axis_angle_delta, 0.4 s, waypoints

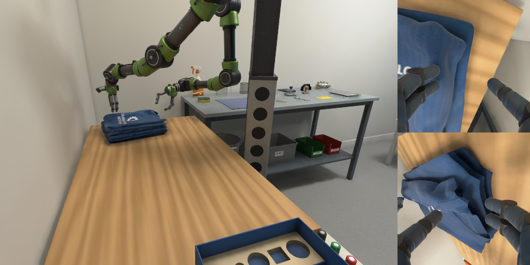R 484 -224 924, 41 56 -72, -74 -25 -62, 56, tips 0 -37 145, 12 36 147, -12 36 146. L 737 -60 943, 11 -10 -99, 67 -73 15, 62, tips 0 40 145, 12 -39 147, -12 -39 147. Base. Camera -36 1163 1284, 18 -92 -35, -98 -19 0

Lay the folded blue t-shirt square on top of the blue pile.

right position: 1.6 1.9 1.6; rotation: -0.64 -0.17 0.75 28.9; gripper: 5.6; thumb: 0.0 0.0 0.0; index: 0.0 0.0 0.0; middle: 0.0 0.0 0.0
left position: 0.0 0.0 0.0; gripper: 6.3; thumb: 0.0 0.0 0.0; index: 0.0 0.0 0.0; middle: 0.0 0.0 0.0
base: 0.0 0.0 0.0
